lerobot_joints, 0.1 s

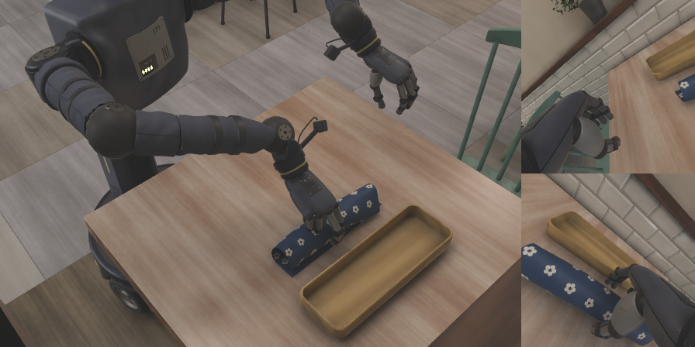R joints 104 21 -119 86 -120 63 -87, 665 -104 802, 8 -2 -100, 96 -25 8, 71, tips 15 4 124, 24 90 125, 6 90 125, -10 40 66, -21 39 60. L joints 95 48 -89 99 56 -66 58, 650 214 896, 17 0 -99, -99 0 -17, 31, tips 15 -24 125, 21 -69 125, 4 -69 125, -13 -70 121, -28 -72 109. Torso joints 527. Base. Camera 1022 -736 1730, -43 53 -73, 81 59 -5
{"right_j1.pos": 104.5, "right_j2.pos": 21.0, "right_j3.pos": -118.6, "right_j4.pos": 86.2, "right_j5.pos": -119.6, "right_j6.pos": 62.6, "right_j7.pos": -87.0, "right_grip.pos": 74, "right_thumb_x.pos": 14.7, "right_thumb_y.pos": 3.6, "right_thumb_z.pos": 124.5, "right_index_x.pos": 23.8, "right_index_y.pos": 89.7, "right_index_z.pos": 125.4, "right_middle_x.pos": 6.2, "right_middle_y.pos": 90.1, "right_middle_z.pos": 125.4, "right_ring_x.pos": -9.9, "right_ring_y.pos": 39.9, "right_ring_z.pos": 66.3, "right_little_x.pos": -21.4, "right_little_y.pos": 39.0, "right_little_z.pos": 59.9, "left_j1.pos": 94.8, "left_j2.pos": 48.1, "left_j3.pos": -88.9, "left_j4.pos": 99.2, "left_j5.pos": 55.5, "left_j6.pos": -66.0, "left_j7.pos": 58.1, "left_grip.pos": 32, "left_thumb_x.pos": 15.2, "left_thumb_y.pos": -23.6, "left_thumb_z.pos": 124.7, "left_index_x.pos": 21.0, "left_index_y.pos": -69.4, "left_index_z.pos": 125.2, "left_middle_x.pos": 3.9, "left_middle_y.pos": -69.1, "left_middle_z.pos": 125.1, "left_ring_x.pos": -12.9, "left_ring_y.pos": -69.9, "left_ring_z.pos": 121.4, "left_little_x.pos": -28.0, "left_little_y.pos": -71.7, "left_little_z.pos": 108.9, "t1.pos": 526.9, "forward.pos": 0.0, "left.pos": 0.0, "turn_left.pos": 0.0}

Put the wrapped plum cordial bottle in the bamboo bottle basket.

{"right_j1.pos": 104.0, "right_j2.pos": 20.2, "right_j3.pos": -120.8, "right_j4.pos": 85.6, "right_j5.pos": -120.3, "right_j6.pos": 60.8, "right_j7.pos": -85.2, "right_grip.pos": 75, "right_thumb_x.pos": 15.0, "right_thumb_y.pos": 3.3, "right_thumb_z.pos": 124.4, "right_index_x.pos": 23.7, "right_index_y.pos": 90.1, "right_index_z.pos": 125.4, "right_middle_x.pos": 6.1, "right_middle_y.pos": 90.5, "right_middle_z.pos": 125.4, "right_ring_x.pos": -9.9, "right_ring_y.pos": 39.9, "right_ring_z.pos": 66.2, "right_little_x.pos": -21.1, "right_little_y.pos": 39.1, "right_little_z.pos": 59.8, "left_j1.pos": 94.8, "left_j2.pos": 48.2, "left_j3.pos": -88.9, "left_j4.pos": 99.2, "left_j5.pos": 55.6, "left_j6.pos": -66.0, "left_j7.pos": 58.0, "left_grip.pos": 32, "left_thumb_x.pos": 15.2, "left_thumb_y.pos": -23.4, "left_thumb_z.pos": 124.6, "left_index_x.pos": 21.0, "left_index_y.pos": -69.3, "left_index_z.pos": 125.1, "left_middle_x.pos": 3.9, "left_middle_y.pos": -69.0, "left_middle_z.pos": 125.1, "left_ring_x.pos": -12.9, "left_ring_y.pos": -69.9, "left_ring_z.pos": 121.3, "left_little_x.pos": -27.9, "left_little_y.pos": -71.8, "left_little_z.pos": 108.9, "t1.pos": 526.5, "forward.pos": 0.0, "left.pos": 0.0, "turn_left.pos": 0.0}
